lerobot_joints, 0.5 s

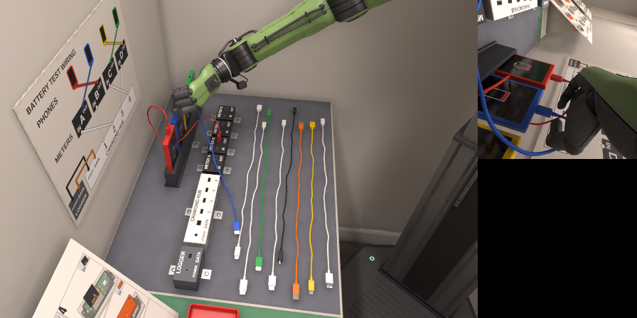R joints -9 52 45 34 -20, 418 -675 187, 62 -69 -38, 76 65 5, 9, tips 17 30 106, 18 64 108, 6 43 74, -10 40 66. Torso joints 923. Base. Camera 840 26 824, -47 -50 -73, -73 69 0
{"j1.pos": -9.2, "j2.pos": 52.3, "j3.pos": 45.0, "j4.pos": 33.6, "j5.pos": -19.5, "grip.pos": 9, "thumb_x.pos": 17.0, "thumb_y.pos": 29.8, "thumb_z.pos": 105.9, "index_x.pos": 17.9, "index_y.pos": 64.4, "index_z.pos": 108.0, "middle_x.pos": 6.2, "middle_y.pos": 43.4, "middle_z.pos": 73.8, "ring_x.pos": -9.7, "ring_y.pos": 40.1, "ring_z.pos": 65.6, "t1.pos": 922.8, "forward.pos": 0.0, "left.pos": 0.0, "turn_left.pos": 0.0}

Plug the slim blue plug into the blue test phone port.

{"j1.pos": -8.0, "j2.pos": 51.7, "j3.pos": 44.0, "j4.pos": 33.6, "j5.pos": -20.5, "grip.pos": 2, "thumb_x.pos": 17.0, "thumb_y.pos": 34.8, "thumb_z.pos": 106.9, "index_x.pos": 17.9, "index_y.pos": 59.4, "index_z.pos": 108.0, "middle_x.pos": 6.1, "middle_y.pos": 43.7, "middle_z.pos": 73.7, "ring_x.pos": -9.8, "ring_y.pos": 40.8, "ring_z.pos": 64.9, "t1.pos": 922.8, "forward.pos": -0.2, "left.pos": 0.0, "turn_left.pos": 0.0}
